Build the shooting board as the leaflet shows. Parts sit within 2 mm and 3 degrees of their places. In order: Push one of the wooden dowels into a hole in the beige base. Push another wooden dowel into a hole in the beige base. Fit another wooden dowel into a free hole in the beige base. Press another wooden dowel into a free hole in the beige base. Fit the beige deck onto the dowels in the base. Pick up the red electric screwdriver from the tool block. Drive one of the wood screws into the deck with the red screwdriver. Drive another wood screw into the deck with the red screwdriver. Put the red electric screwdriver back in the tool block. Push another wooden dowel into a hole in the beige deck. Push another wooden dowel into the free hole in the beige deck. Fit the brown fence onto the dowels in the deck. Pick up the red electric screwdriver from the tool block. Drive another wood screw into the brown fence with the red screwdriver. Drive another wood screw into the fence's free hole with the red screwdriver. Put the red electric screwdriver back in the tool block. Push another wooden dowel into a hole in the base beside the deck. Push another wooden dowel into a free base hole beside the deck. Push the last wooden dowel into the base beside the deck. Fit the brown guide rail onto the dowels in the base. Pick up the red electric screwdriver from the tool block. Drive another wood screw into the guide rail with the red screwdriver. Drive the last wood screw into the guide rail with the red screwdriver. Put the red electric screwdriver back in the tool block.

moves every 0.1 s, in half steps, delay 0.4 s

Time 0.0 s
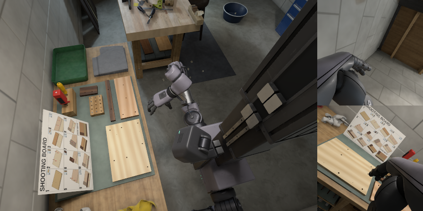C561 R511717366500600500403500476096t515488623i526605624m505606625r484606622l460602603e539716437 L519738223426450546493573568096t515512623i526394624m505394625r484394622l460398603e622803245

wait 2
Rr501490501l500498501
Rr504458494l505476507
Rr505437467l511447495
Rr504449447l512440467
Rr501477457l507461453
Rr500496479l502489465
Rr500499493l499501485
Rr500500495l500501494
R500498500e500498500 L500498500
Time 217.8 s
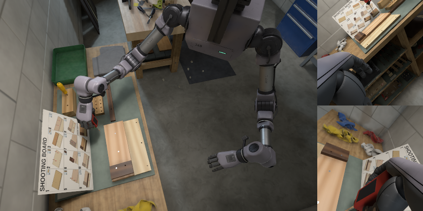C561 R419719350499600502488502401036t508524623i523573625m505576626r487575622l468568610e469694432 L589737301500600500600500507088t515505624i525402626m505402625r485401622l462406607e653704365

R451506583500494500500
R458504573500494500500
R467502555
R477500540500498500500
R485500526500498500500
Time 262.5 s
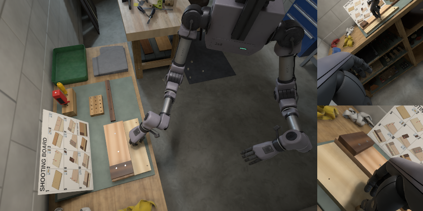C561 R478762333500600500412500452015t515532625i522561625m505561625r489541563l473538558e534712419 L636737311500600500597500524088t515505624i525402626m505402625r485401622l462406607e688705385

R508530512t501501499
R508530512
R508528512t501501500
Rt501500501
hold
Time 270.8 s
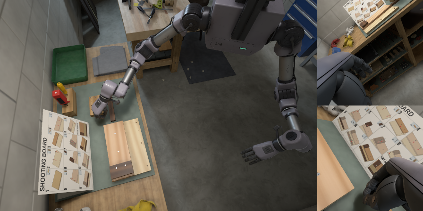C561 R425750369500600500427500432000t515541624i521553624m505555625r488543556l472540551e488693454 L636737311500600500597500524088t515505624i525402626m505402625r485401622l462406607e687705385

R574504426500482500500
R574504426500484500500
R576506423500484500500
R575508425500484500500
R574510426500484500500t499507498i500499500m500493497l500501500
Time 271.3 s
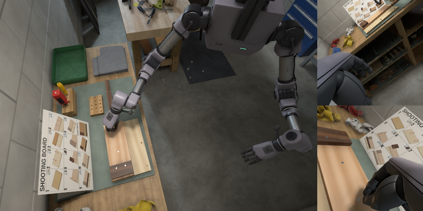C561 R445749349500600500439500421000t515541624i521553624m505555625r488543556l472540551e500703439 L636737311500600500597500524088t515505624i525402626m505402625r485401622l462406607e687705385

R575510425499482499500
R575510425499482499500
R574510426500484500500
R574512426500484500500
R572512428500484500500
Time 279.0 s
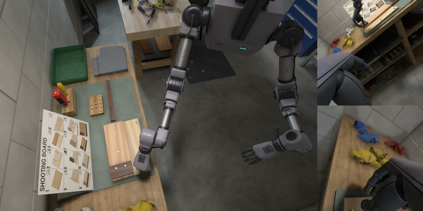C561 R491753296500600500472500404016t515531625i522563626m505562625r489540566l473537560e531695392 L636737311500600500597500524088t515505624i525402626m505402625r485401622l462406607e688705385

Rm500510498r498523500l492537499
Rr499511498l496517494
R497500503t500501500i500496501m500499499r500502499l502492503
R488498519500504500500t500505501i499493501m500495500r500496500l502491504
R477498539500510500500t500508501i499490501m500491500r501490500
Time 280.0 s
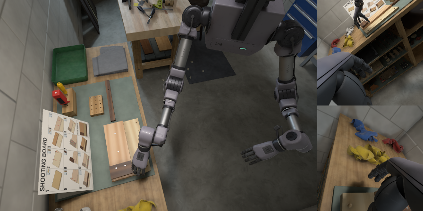C561 R488753300500600500469500405092t516493624i525598626m505601625r485598622l463588609e530698396 L636737311500600500597500524088t515505624i525402626m505402625r485401622l462406607e688705385

R447498590501524499500t500510500i500496500m500494500r500495500l500499500
R448500588501522499500t500504500i500496500m500495500r500496500
R446500591501522501500t500503500i500498500m500496500
R450502590501522501500t500500499i500498500m500499500
R450502590500524500500t500506499i500496499m500499499
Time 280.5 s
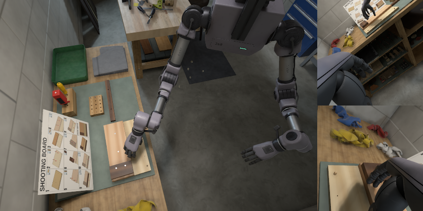C561 R476752322500600499452499412059t515509625i524581626m505584625r486581622l465578610e524708416 L636737311500600500597500524088t515505624i525402626m505402625r485401622l462406607e688705385

R447502590501524499500t500502500i500499500m500499500
R448504588501522499500t500503500i500498500
R450504587500522500500t500499500i500501500
R451506588500522500500i500501500
R448506588500522500500t500499500
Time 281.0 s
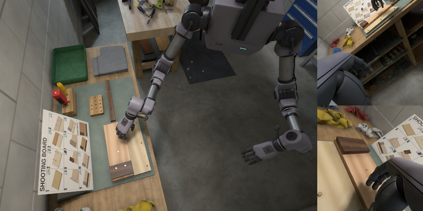C561 R462752346500600499434499425047t515515624i523577626m505579625r487577622l466578610e513710439 L636737311500600500597500524088t515505624i525402626m505402625r485401622l462406607e688704385

R447506590500522500500
R448508588500522500500
R450510590501522501500
R447510593501524501500
R447510590500524500500
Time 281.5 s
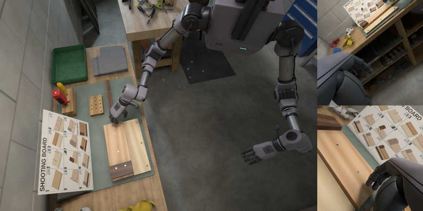C561 R448753370500600500420500440045t515517624i523577625m505577625r487577622l466578610e500702461 L636737311500600500597500524088t515505624i525402626m505402625r485401622l462406607e688704385

R448510588500522500500
R452510584501520499500
R459510571501518499500
R465508558500516500500
R478506542500510500500
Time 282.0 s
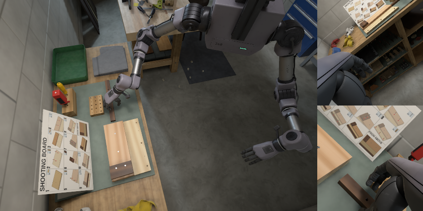C561 R434755395500600500409500459046t515516624i523577625m505577625r487577622l466578610e487684479 L636737311500600500597500524088t515505624i525402626m505402625r485401622l462406607e688704385

R486504527500506500500
R493502513500504500500
hold
hold
hold
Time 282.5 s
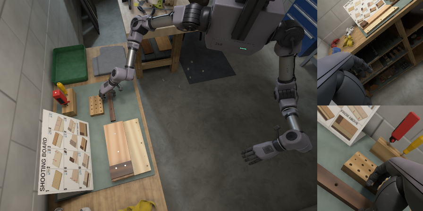C561 R424758412500600500404500473046t515516624i523577625m505577625r487577622l466578610e480670484 L636737311500600500597500524088t515505624i525402626m505402625r485401622l462406607e688705385

R499520499
R499540499
R503550500
R500548500
R500536500
R501524499
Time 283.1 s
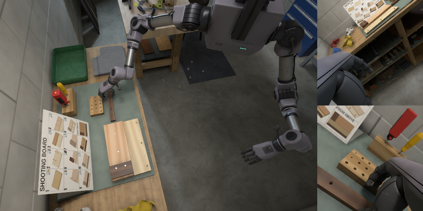C561 R423759414500600500403500474046t515516624i523577625m505577625r487577622l466578610e481672485 L636737311500600500597500524088t515505624i525402626m505402625r485401622l462406607e688705385

hold
hold
hold
R500500500
hold
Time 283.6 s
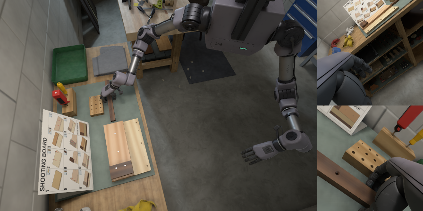C561 R423770414500600500403500474045t515516624i523577625m505576625r487577622l466578610e490686481 L636737311500600500597500524088t515505624i525402626m505402625r485401622l462406607e688705385

hold
Ri500499500m500499500r500499500l500501500
Rt500504500i500496500m500496500r500495500l500498500
Rt500505500i500495500m500495500r500494500l501497500
Ri500495500m500495500r500494500
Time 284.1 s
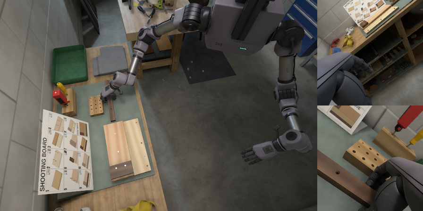C561 R423770414500600500403500475045t515516624i523577625m505577625r487577622l466578610e490686481 L636737311500600500597500524088t515505624i525402626m505402625r485401622l462406607e688705385

Rt500503500i499495500m500495500r501494500l501497500
Rt500503500i499495500m500495500r501494500
Rt500503500i499494500m500495500r501494500l501497500
Rt500503500i499494500m500495500r500499499l501497500
Rt500499500i499494500m500495500l501496500
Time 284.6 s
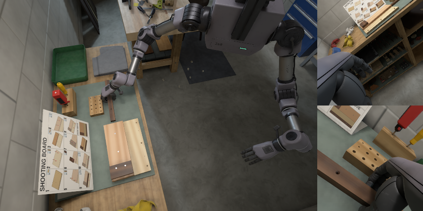C561 R423770414500600500403500475037t515521624i523572625m505572625r487571622l466575610e490686481 L636737311500600500597500524088t515505624i525402626m505402625r485401622l462406607e688705385

Rt500502500i500498500m500499500r500499499l501496500
Rt501518496i499491497m500497498l501494499
Rt503533490i499486495m500494497r500497499l502492499
Rt504539485i498481492m500491496r500496499
Rt504536486m500490496l501496500
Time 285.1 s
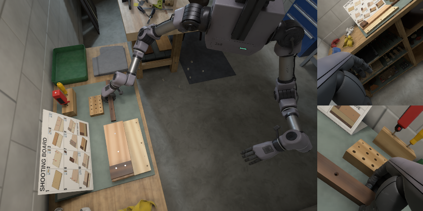C561 R423770413500600500403500475029t515521624i522566626m505566626r487567621l467571610e490686481 L636737311500600500597500524088t515505624i525402626m505402625r485401622l462406607e688705385

Rt504537486i498478492m500488496l501497500
hold
hold
Rt505537485
R500496500
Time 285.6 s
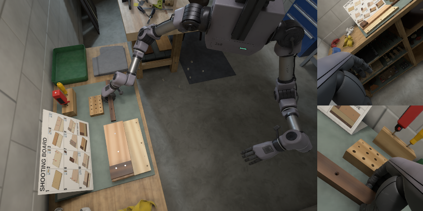C561 R423770414500600500403500475026t515525624i522565625m505566625r488566621l469562609e490686481 L636737311500600500597500524088t515505624i525402626m505402625r485401622l462406607e688705385

R500478500
R500458497
R511442483
R525436464
R542448443
R552462429
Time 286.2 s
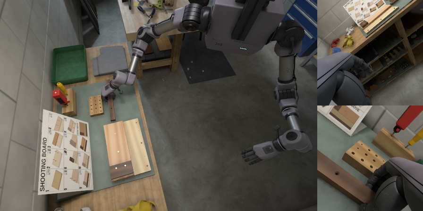C561 R423767414500600500403500475026t515525624i522565626m505566626r488566621l469560609e489684482 L636737311500600500597500524088t515505624i525402626m505402625r485401622l462406607e688705385

R559470421500498500500
R559470418
R559474418
R560478417
R562484415501498499500
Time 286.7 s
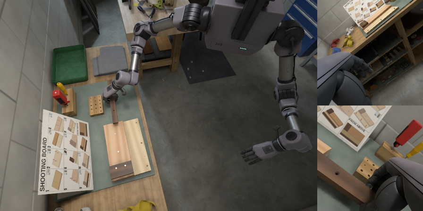C561 R433754400500600500403500475026t515525624i522565626m505566626r488566621l469560609e484679482 L636737311500600500597500524088t515505624i525402626m505402625r485401622l462406607e687705385

R562490415
R562496415500498500500
R560502417
R560510417
R559516418
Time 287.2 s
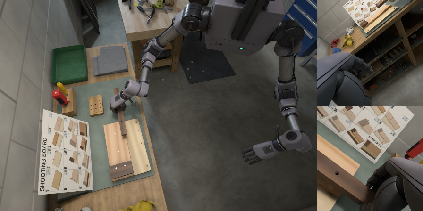C561 R449748378500600500404500473026t515525624i522565626m505566626r488566621l469560609e499700466 L636737311500600500597500524088t515505624i525402626m505402625r485401622l462406607e688705385

R558522420500498500500
R556526421
R556528424
R555526426
R547524434
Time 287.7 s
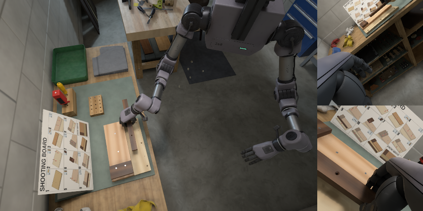C561 R465750356500600500404500473026t515525624i522565626m505566626r488566621l469560609e520713439 L636737311500600500597500524088t515505624i525402626m505402625r485401622l462406607e688705385

R536518449
R526512466499498499500
R518508478
R508504488
hold
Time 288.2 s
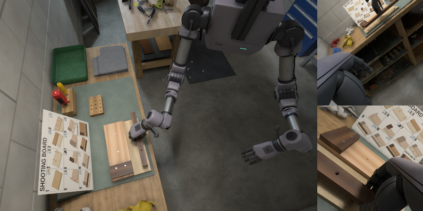C561 R479758337500600501404500472026t515525624i522565626m505566626r488566621l469560609e536713420 L636737311500600500597500524088t515505624i525402626m505402625r485401622l462406607e688705385

hold
hold
hold
R500510500
R500520500501500501500
R499518501
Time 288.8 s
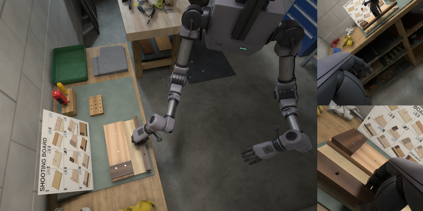C561 R483759332501600500404501471026t515525624i522565626m505566626r488566621l469560609e539711415 L636737311500600500597500524088t515505624i525402626m505402625r485401622l462406607e688705385

R499510499
R499506499
R500504500
R500504500
R500504500
